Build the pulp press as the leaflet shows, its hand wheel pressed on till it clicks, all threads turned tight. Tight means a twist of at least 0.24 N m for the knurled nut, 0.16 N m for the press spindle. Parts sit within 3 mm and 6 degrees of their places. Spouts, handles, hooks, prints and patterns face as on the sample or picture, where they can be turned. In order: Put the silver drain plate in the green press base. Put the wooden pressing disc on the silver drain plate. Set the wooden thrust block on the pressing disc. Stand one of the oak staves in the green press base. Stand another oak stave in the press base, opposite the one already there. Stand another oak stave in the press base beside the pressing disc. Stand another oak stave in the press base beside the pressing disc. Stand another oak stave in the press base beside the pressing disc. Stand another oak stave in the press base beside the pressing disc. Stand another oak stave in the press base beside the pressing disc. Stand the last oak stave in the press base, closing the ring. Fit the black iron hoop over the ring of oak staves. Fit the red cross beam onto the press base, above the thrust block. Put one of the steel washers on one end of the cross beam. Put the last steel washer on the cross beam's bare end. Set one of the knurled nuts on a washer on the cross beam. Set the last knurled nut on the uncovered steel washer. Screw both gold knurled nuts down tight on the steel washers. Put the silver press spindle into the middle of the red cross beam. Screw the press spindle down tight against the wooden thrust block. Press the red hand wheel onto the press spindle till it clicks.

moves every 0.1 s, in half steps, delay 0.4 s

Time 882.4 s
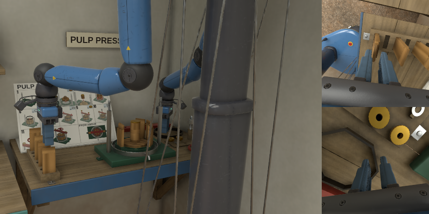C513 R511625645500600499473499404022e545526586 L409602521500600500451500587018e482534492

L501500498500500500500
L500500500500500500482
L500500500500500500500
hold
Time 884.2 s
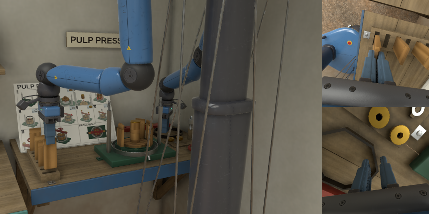C513 R510625645500600499473499404022e545526586 L410599522500600500445500584007e484534491

L569478548503420499500
L568476546503420499500
L568476546501420498500
L569478548500420500500
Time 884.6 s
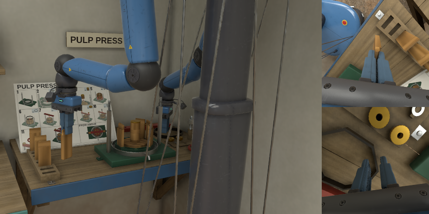C513 R510625645500600499473499404022e545526586 L424593532500600499410500543007e488533484

L569480548500420500500
L567478548501420498500
L566478549501422498500
L568478550503420499500
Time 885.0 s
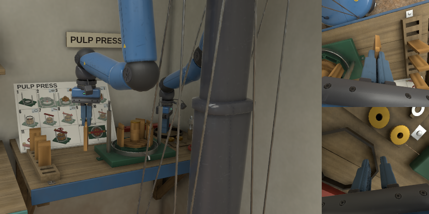C513 R510625645500600499473499404022e545526586 L439588542500600500401500484007e486532478

L570478551503418499500
L570478549501418498500
L572476552501416498500
L573476553501414498500
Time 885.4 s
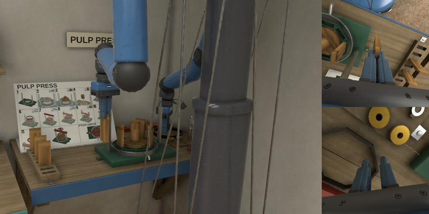C513 R510625645500600499473499404022e545526586 L453583552500600499428499431007e479533477

L573476553501414498500
L572476552500416500500
L556482541500434500500
L538486529501454498500
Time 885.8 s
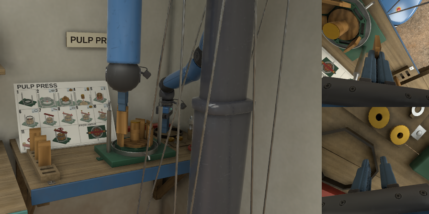C513 R510625645500600499473499404022e545526586 L469578563500600500482500402007e473534484

L520492515501476498500
hold
L500500500500498500500
hold
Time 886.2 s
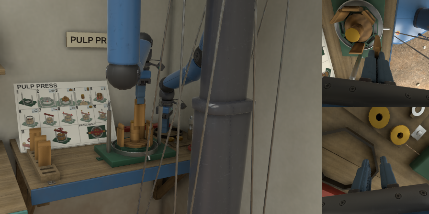C513 R510625645500600499473499404022e545526586 L483574573499600500539500408007e473535496

hold
L500520500
L500544500501502498500
L501560498
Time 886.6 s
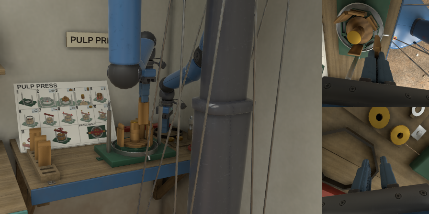C513 R510625645500600499473499404022e545526586 L486573575500600500549500413007e473535499

L500568500
L500572500
L501568498
L501554498
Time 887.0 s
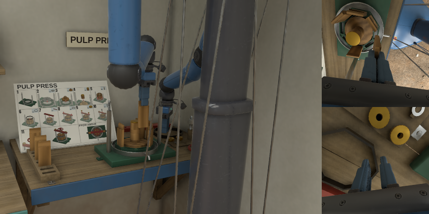C513 R510625645500600499473499404022e545526586 L486578575501600500549500413007e473535498

L500538500
L500526500
L500522500
L500520500
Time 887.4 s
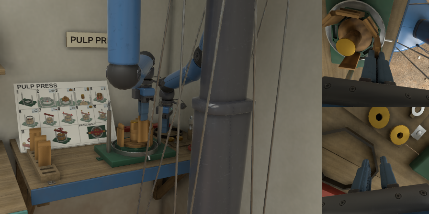C513 R510625645500600499473499404022e545526586 L486593575501600500549499413007e473535496

L500518500
L500510500
hold
hold
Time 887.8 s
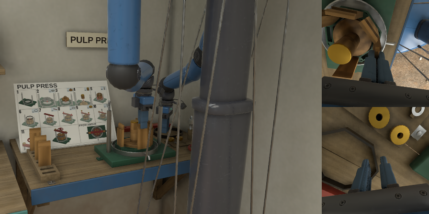C513 R510625645500600499473499404022e545526586 L486600575501600500549500413007e473535496

L500500500500500500511
hold
hold
hold
hold
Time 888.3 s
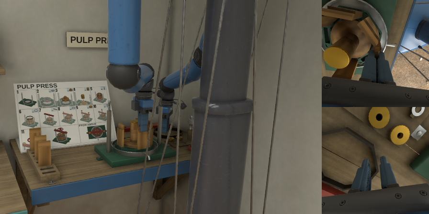C513 R510625645500600499473499404022e545526586 L486603575501600500549500413007e473535497

hold
L501496498
L501480498
L498464499
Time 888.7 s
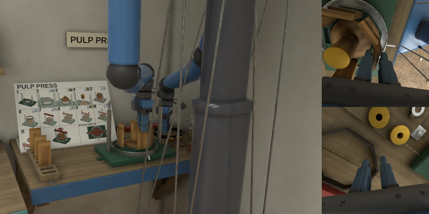C513 R510625645500600499473499404022e545526586 L486603575501600500549500413018e473535497

L490460494
L476462485
L445468470
L418476459501498503500
L400482454
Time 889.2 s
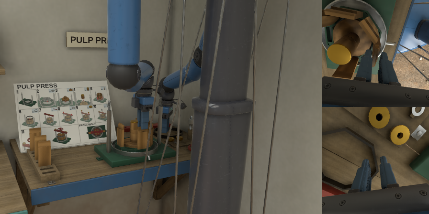C513 R510625645500600499473499404022e545526586 L486599575501600500549500413018e473535496

L391486454
L387492465
L383498479
L380502495
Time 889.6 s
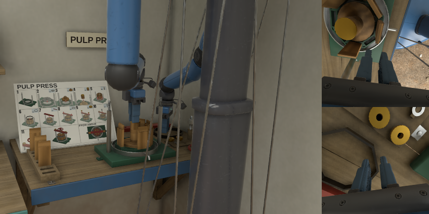C513 R511625645500600499473499404022e545526586 L475592569501600501549500413018e473534489

L380508508
L379512519
L379514521
L380514523
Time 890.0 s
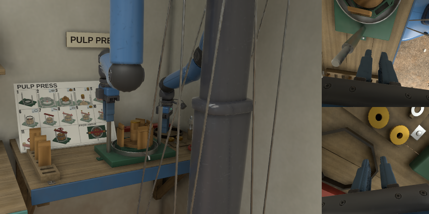C513 R510625645500600499473499404022e545526586 L450590562501600501550501413018e476534486

L380512523
L381512524
L381516524
L384520523
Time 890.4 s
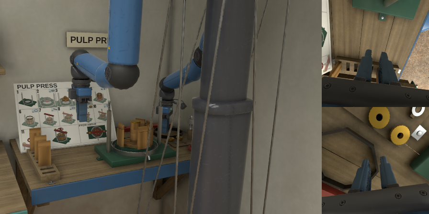C513 R510625645500600499473499404022e545526586 L424592564501600501550500413018e471535499

L394522520
L418522515
L445518512
L472508505
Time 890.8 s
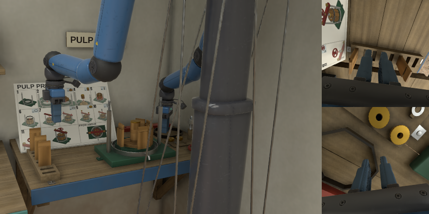C513 R510625645500600499473499404022e545526585 L399595569500600501550500413018e455531513

hold
L500498500500502500500
hold
L500500500
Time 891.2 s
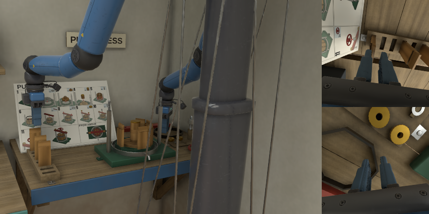C513 R510625645500600499473499404022e545526586 L380600572500600500550500413018e441524522

L500504500
L500516500
L500528500500498500500
L500532500
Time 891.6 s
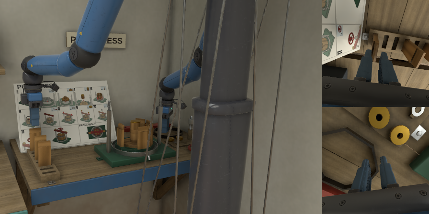C513 R511625645500600499473499404022e545526586 L379600573500600501549500413018e439524523

L500530500
L500520500
L500506500
hold
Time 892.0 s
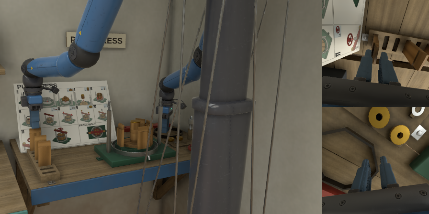C513 R510625645500600499473499404022e545526586 L379604573500600500549500413018e439523524

L503498499500500500482
hold
hold
hold
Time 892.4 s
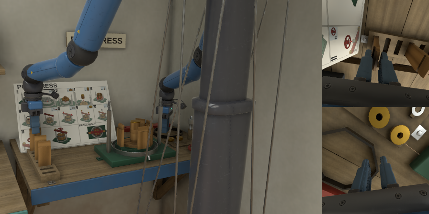C513 R510625645500600499473499404022e545526586 L379608573500600500550500413018e437522525

hold
hold
hold
hold
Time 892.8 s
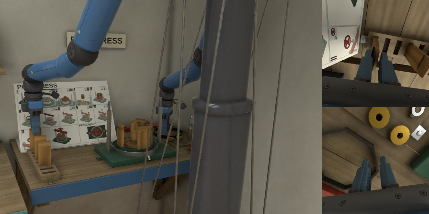C513 R510625645500600499473499404022e545526586 L379608573500600500550500413018e437522525

L500480500
L500462500
L510454502
L527456507
L557460520
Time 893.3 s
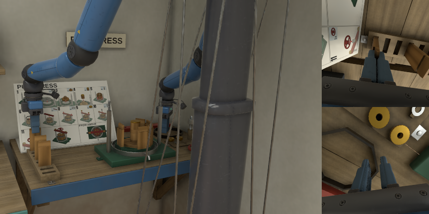C513 R510625645500600499473499404022e545526586 L379608573500600500550500413007e437522525

L587464530
L605466535
L608468537
L610468538
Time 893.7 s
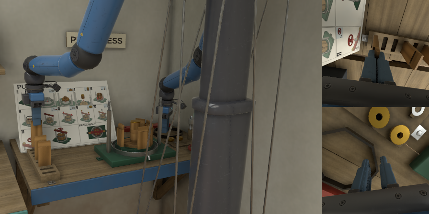C513 R510625645500600499473499404022e545526586 L382599573500600501550500413007e442525522

L610468538
L610470538
L612472538
L612470538
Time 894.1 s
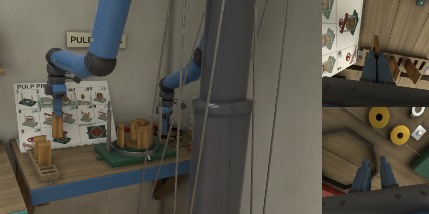C513 R510625645500600499473499404022e545526586 L403591581500600500550500413007e454530519

L612470538
L610470538
L610468538
L608470537
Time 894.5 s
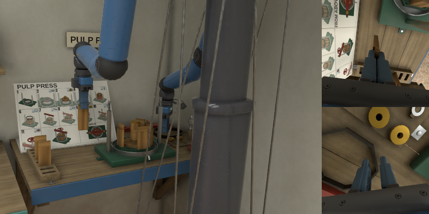C513 R510625645500600499473499404022e545526586 L427585589500600500550500413007e462531517

L602472536
L579478529
L553484518
L526492511
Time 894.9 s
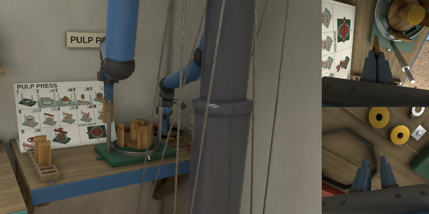C513 R510625645500600499473499404022e545526586 L452578597500600500550500413007e468531519

L507498503500500500500
hold
hold
hold
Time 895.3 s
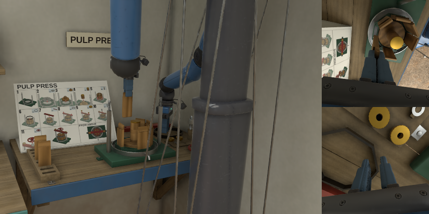C513 R511625645500600499473499404022e545526586 L469573603500600500550500413007e472530524

L500520500
L500542500
L500560500
L500568500
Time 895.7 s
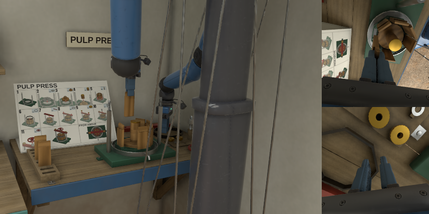C513 R510625645500600499473499404022e545526586 L470573603500600500550500413007e472530525

L500572500
L500568500
L500554500
L500536500
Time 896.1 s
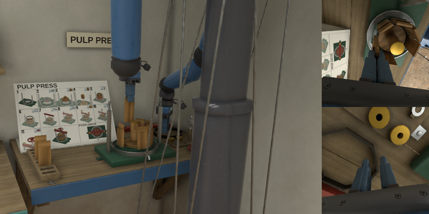C513 R511625645500600499473499404022e545526586 L470581604500600500550500413007e472530524

L500526500
L500522500
L501520498
L500518500
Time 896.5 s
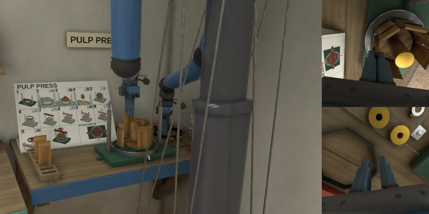C513 R510625645500600499473499404022e545526586 L470596604500600500550500413007e472530524

hold
L500502500
hold
hold
